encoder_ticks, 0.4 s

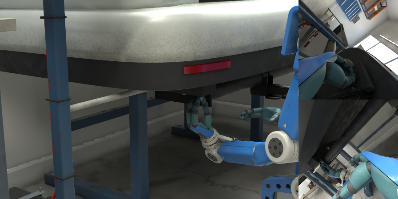R joints -26 18 -35 123 85 -15 7, 346 46 97, 12 99 0, 99 -12 0, 96, tips 15 -12 123, 21 106 124, 4 106 125. L joints 9 4 -18 71 44 102 94, 454 245 181, -1 -1 100, -24 -97 -1, 8, tips 15 -34 124, 24 -59 125, 6 -55 123. Torso joints 109. Base. Camera -426 1580 547, 62 -75 -22, -78 -63 -2
1755,2250,1654,3445,3011,1874,2124,96,15,-12,123,21,106,124,4,106,125,2155,2093,1846,2857,2550,3212,3113,8,15,-34,124,24,-59,125,6,-55,123,109,0,0,2048

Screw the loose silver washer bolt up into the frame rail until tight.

1755,2251,1654,3443,3016,1875,2120,96,15,-12,123,21,106,125,4,106,125,2056,2320,1660,3052,2615,2980,3501,14,15,-32,124,23,-61,124,6,-59,123,110,0,0,2048
